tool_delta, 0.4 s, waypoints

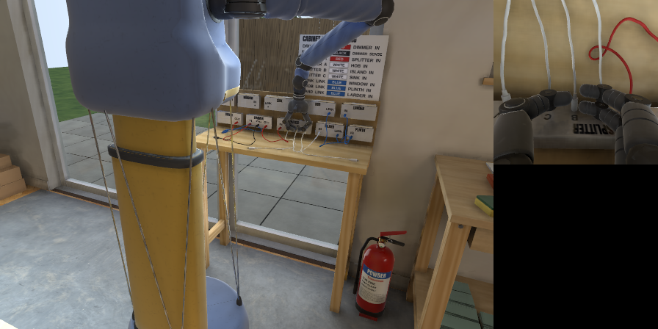R 275 475 1704, 2 99 12, -92 -4 40, 10, tips 0 -17 159, 15 15 160, -15 15 160. Camera 1377, 1 37 93, 100 -1 0

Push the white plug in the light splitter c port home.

R501478481497499501501t500500500i500501500m500501500
